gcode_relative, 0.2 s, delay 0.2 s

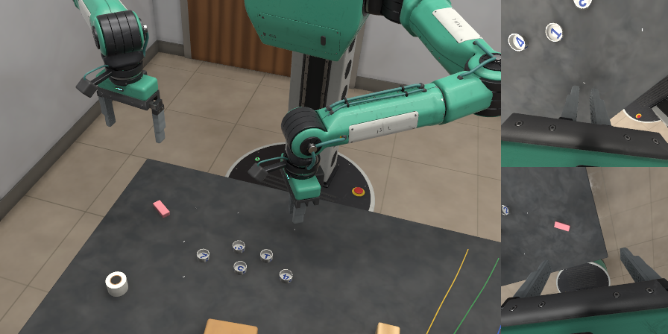R 693 -137 987, 0 0 -100, 0 -100 0, 110. L 645 206 853, 0 0 -100, -78 -63 0, 18. Camera 1351 430 1630, -68 -32 -67, -43 90 1

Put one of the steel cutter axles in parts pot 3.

T2 G91 G1 X-0.5 Y0.8 Z-6.9 A-0.2 B-0.6 C-1.5 S17.9
